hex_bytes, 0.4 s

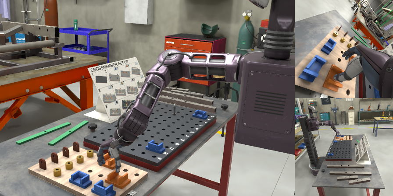R -106 526 907, 0 100 0, -77 0 64, 58, tips 12 4 105, 20 75 105, 6 75 105, -8 34 56, -18 33 50. Base. Camera 588, 1 31 95, 100 -3 0

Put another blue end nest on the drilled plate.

8008008008008008004658008008008008008008008008008008008008008008007E37BE9B9
